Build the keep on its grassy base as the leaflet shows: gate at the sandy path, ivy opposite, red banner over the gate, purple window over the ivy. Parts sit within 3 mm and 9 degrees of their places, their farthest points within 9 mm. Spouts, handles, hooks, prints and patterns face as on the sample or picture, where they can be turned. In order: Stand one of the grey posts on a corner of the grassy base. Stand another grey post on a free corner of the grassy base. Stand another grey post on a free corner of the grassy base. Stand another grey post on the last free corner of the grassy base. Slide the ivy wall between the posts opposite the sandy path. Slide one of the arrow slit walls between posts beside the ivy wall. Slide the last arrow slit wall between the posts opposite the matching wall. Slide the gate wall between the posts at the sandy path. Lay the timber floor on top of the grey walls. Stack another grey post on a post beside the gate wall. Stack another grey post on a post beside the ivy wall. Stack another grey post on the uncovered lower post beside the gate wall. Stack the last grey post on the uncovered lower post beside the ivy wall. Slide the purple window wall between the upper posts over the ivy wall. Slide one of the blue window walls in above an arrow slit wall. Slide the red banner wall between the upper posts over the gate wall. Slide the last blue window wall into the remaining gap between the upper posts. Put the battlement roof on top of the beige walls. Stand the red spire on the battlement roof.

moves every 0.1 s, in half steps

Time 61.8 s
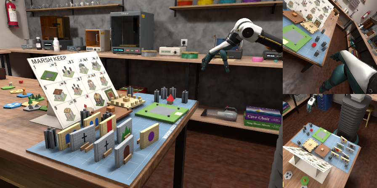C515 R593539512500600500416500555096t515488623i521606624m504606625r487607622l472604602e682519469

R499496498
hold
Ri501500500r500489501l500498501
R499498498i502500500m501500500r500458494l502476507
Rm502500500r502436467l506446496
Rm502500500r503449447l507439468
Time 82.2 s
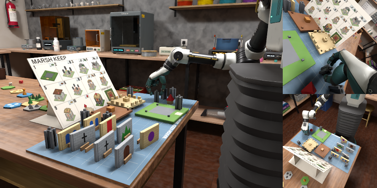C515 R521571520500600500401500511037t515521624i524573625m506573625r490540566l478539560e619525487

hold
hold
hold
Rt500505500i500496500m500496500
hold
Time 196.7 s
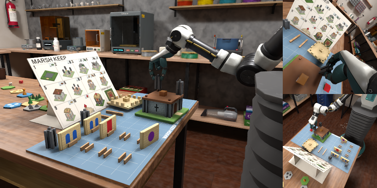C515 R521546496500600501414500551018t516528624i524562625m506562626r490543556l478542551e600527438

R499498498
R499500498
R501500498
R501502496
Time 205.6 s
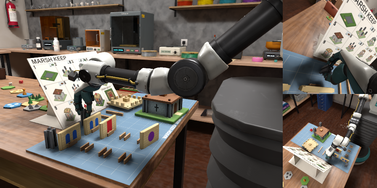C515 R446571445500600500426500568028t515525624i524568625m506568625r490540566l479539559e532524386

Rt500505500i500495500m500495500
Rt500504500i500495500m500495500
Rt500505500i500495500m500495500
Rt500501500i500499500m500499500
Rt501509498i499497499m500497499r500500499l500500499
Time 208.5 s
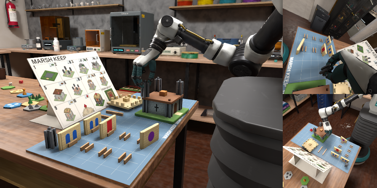C515 R507544454499600501416500446018t515530624i524563625m506563625r490543556l478542551e591517430

R570488510500462500500
R569490508498462499500
R569492508498462499500
R566496509500464500500
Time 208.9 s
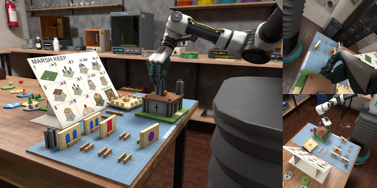C515 R522543457499600500435500424018t515530624i524563625m506563625r490543556l478542551e603505437

R554506508500470500500
R535518502500480500500
R517518499501490498500
R505508497501496498500
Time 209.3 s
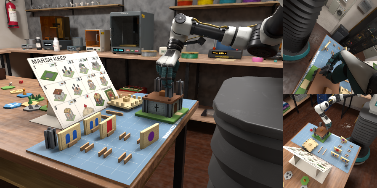C515 R530546458499600500448500415018t515530624i524563625m506563625r490543556l478542551e607502438

R501500498
hold
hold
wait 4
R499498498
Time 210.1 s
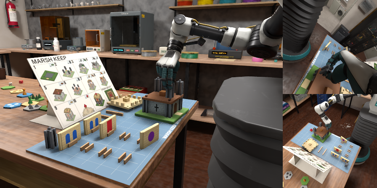C515 R530547458499600500448500415018t515530624i524563625m506563625r490543556l478542551e606502438

R497498497
hold
hold
hold
R501498498496498499500
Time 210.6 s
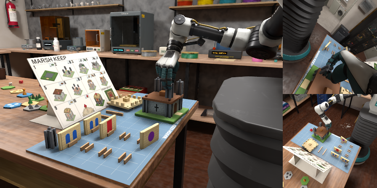C515 R530547458499600500448500415018t515530624i524563625m506563625r490543556l478542551e606503437

R501498496494496500500
R501500496
R501500498
R501504498
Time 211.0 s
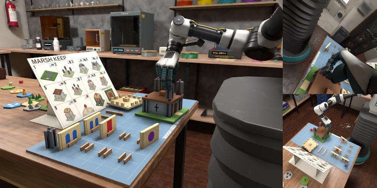C515 R530547458499600497450497414018t515530624i524563625m506563625r490543556l478542551e604504437

R501506496
R501510496
R501514496
R501514498
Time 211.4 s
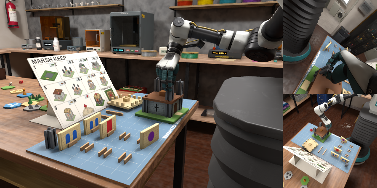C515 R530549458499600498450498414018t515530624i524563625m506563625r490543556l478542551e604505436

R501510498
hold
hold
R501520498t503527490i498485495m500487495
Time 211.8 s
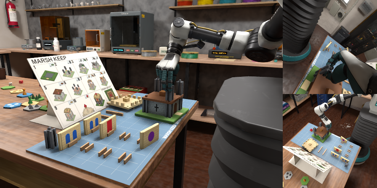C515 R530549458499600498450498414018t515530624i524563625m506563625r490543556l478542551e604505436

R503528497t503529489i498484494m500486494
R503530497t504530488
R503530497499500498500
R505530497
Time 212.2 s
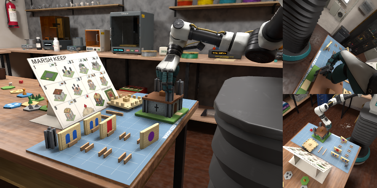C515 R530551458499600499450498414016t514531624i524562625m507562624r490543556l478542551e604506436

R505532497
hold
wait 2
R503522497t504526490i498488496m499489496r500500501
R501512498t502512496i499497499m499497499r500499502l501499503
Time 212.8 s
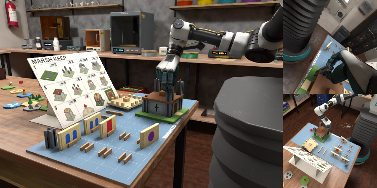C515 R530551458499600498450498414017t514531624i524562625m507563624r490543556l478542551e604506436

R501506498t501496500i500507501m499507501r500498505l501497505
R499500498t501490501i500510501m500510501r500498508l500498504
R499496496t501489501i500510500m500510501
R499492496t501490501i500506500m500506500r500499505l500500502
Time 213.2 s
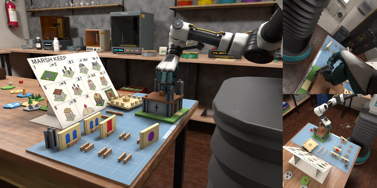C515 R530551458500600497450498414036t515522624i524573625m506573625r490541564l478539556e604507436

R499484496t500497500i500502500m500501500r500500502
R499474496i500499500
R501460498500502500500t500501500r500500501l500500502
R498452501500506500500
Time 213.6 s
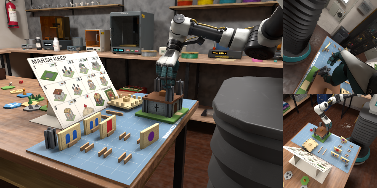C515 R530544458500600498449498414038t515520624i524573625m506573625r490540566l478539558e605503437

R490462505500518500500
R483476509500530500500l501500501
R476486516500536500500
R472490519500536500500
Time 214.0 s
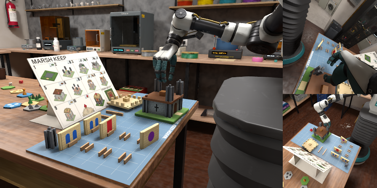C515 R526540461500600497431498427037t515520624i524573625m506573625r490540566l479539559e607499439

R470492518500536500500
R470494518502536501500
R472496517502536501500
R473496513500536500500
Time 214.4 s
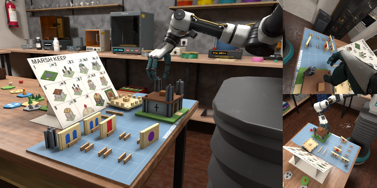C515 R519539465499600498414498449037t515520624i524573625m506573625r490540566l479539559e605501439

R476496510500536500500
R477496508502536501500
R479498506502536501500
R480498504502534501500
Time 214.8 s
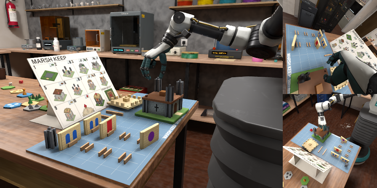C515 R514539468499600498404498474037t515520624i524573625m506573625r490540566l479539559e606503438

R481498501500536500500
R484496499500536500500
R487496496502536501500
R488498492502536501500
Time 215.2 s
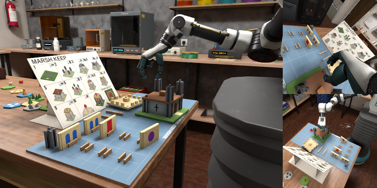C515 R511539468498600499400498501037t515520624i524573625m506573625r490540566l479539559e606506436

R491500489501536498500
R493500488501536498500
R494502486500536500500
R492502485500536500500
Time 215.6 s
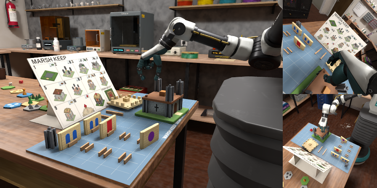C515 R509540465499600499404499527037t515520624i524573625m506573625r490540566l479539559e606512432

R494504486500534500500
R495506488500532500500
R498506491501526498500
R498506493501520498500
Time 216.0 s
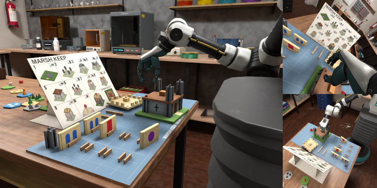C515 R509542464499600499412499548037t515520624i524573625m506573625r490540566l479539559e602521426

hold
hold
hold
hold
B500501501
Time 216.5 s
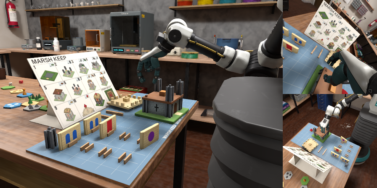C515 R509542463499600500413499550037t515520624i524573625m506573625r490540566l479539559e600523424

B501506509
B502515524
B503525541
B503533554
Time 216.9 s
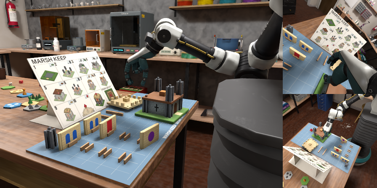C515 R493542451499600499409499542037t515520624i524573625m506573625r490540566l479539559e589523420

B503539563
B504540566
B504538563
B503534555
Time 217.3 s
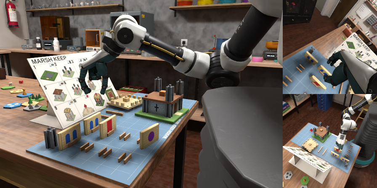C515 R460542417500600500403500523037t515520624i524573625m506573625r490540566l479539559e562523407

B502527543
B501517529
B501507512
hold
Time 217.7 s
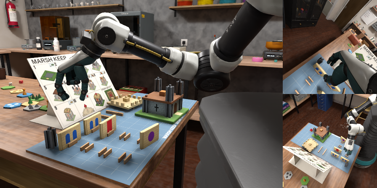C515 R451542403499600500401499516037t515520624i524573625m506573625r490540566l479539559e551522399

hold
hold
hold
hold
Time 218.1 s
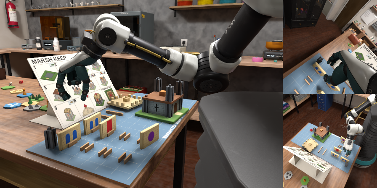C515 R451542404499600499401500517037t515520624i524573625m506573625r490540566l479539559e550523399

hold
hold
hold
R496500499500508500500
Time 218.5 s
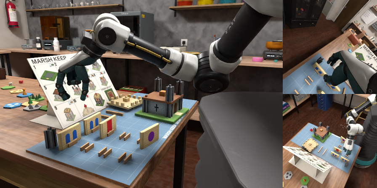C515 R451542404499600499401499517037t515520624i524573625m506573625r490540566l479539559e550523399

R493502496500516500500
R487506494500524500500
R485508495500530500500
R484510497500534500500
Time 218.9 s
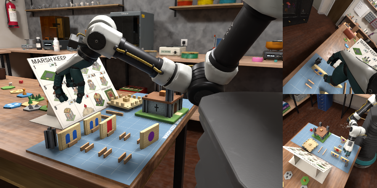C515 R448544404499600499407499536037t515520624i524573625m506573625r490540566l479539559e544530390

R484510497502536499500
R484510497502536499500
R482510497500536500500
R482510497500536500500
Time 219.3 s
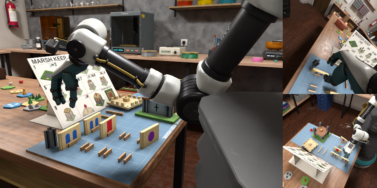C515 R444547404499600499420500560037t515520624i524573625m506573625r490540566l479539559e535536376

R484510497502536499500
R484508497502536499500
R483508495500536500500
R483510495500536500500
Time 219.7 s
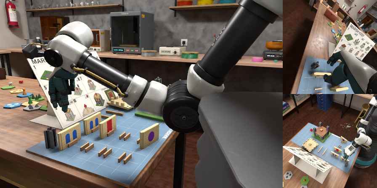C515 R440550403500600499439500579037t515520624i524573625m506573625r490540566l479539559e526537366

R484510497502536501500
R484510497502534501500
R485510495500534500500
R484510497500536500500
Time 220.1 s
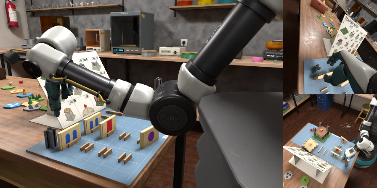C515 R436553403500600500462500593037t515520624i524573625m506573625r490540566l479539559e518535359

R484510497500536500500
R486510498500536500500
R487510496500536500500
R487512496502534501500
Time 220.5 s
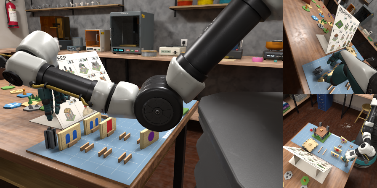C515 R433556403500600500488500599037t515520624i524573625m506573625r490540566l479539559e511531355

R487512496500536500500
R488512499500536500500
R492512500500532500500
R497516497500522500500
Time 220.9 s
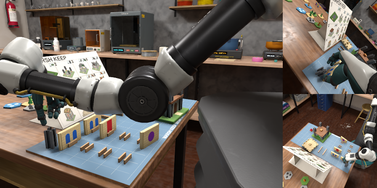C515 R430560403500600500513500599037t515520624i524573625m506573625r490540566l479539559e503525353

R499514498500514500500
R501508498500508500500
hold
hold
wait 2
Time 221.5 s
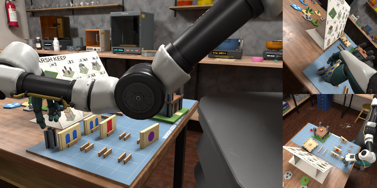C515 R430562403500600500518500598037t515520624i524573625m506573625r490540566l479539559e502524353

hold
R502498499
hold
R502496499
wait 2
R502496499
R502498499
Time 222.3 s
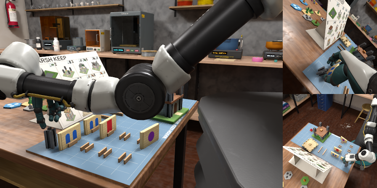C515 R430562403500600500518500598037t515520624i524573625m506573625r490540566l479539559e502524353

R502508499
R502520499502498499500
R502528499
R501530498
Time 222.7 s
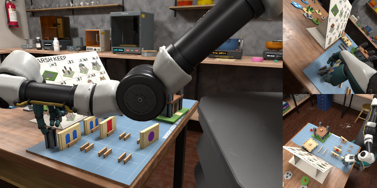C515 R430567403501600501517499599037t515520624i524573625m506573625r490540566l479539559e502525353

R501524498
R501514498
R502506499
hold
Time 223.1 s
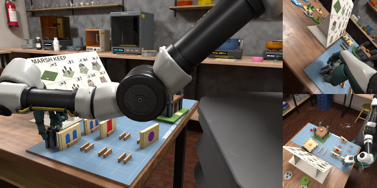C515 R430571403501600501517499599037t515520624i524573625m506573625r490540566l479539559e502525352

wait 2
Rt500505500i500495500m500495500
hold
Ri500495500m500495500
Rt500504500i500495500m500495500
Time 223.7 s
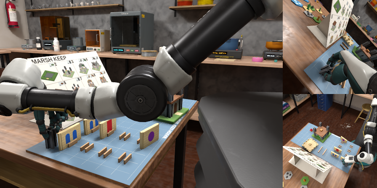C515 R430571403501600501517499599028t515525624i524568625m506568625r490540566l479539559e502525352

Rt500504500i500495500m500495500
Ri500495500m500495500
Rt500504500i500495500m500495500
Rt500503499i499498499m500499499
